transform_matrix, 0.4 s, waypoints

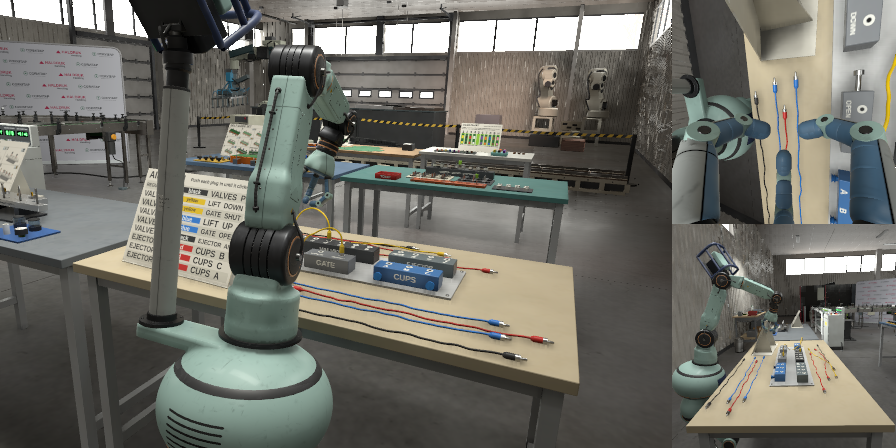R 344 119 226, -34 25 -91, 73 -54 -42, 34, tips 0 -25 132, 22 13 132, -21 12 132. Base. Camera -807 -483 510, 89 39 -25, 41 -91 3
matrix: 0.595 0.730 -0.336 0.344 0.804 -0.539 0.253 0.119 0.004 -0.421 -0.907 0.226; gripper: 0.034; thumb: 0.000 -0.025 0.132; index: 0.022 0.013 0.132; middle: -0.021 0.012 0.132
base: 0.000 0.000 0.000

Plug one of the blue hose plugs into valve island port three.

matrix: 0.932 0.315 -0.179 0.307 0.362 -0.795 0.487 0.130 0.011 -0.519 -0.855 0.177; index: 0.023 0.013 0.132; middle: -0.022 0.012 0.132
